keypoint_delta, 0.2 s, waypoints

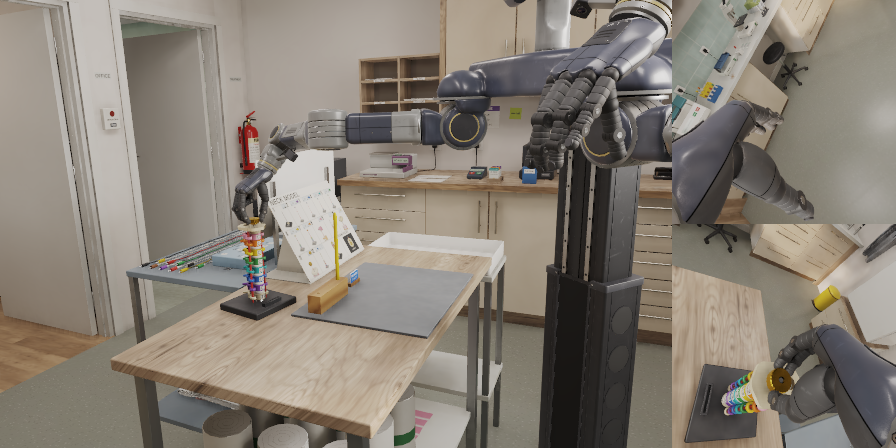R -238 307 1433, 1 100 -1, -86 0 -51, 25, tips 15 27 124, 24 66 125, 6 66 124, -10 43 56, -22 42 51. L 259 66 578, 0 100 0, 92 0 40, 96, tips 15 12 123, 21 -106 124, 4 -106 125, -13 -107 122, -28 -104 102. Base. Camera 565, -1 23 97, 100 4 0

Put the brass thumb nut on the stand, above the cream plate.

R500501498492500484509500523t501510498i499494499m500495498r500500499l500500500 L500500499499500500499500500 B500500500
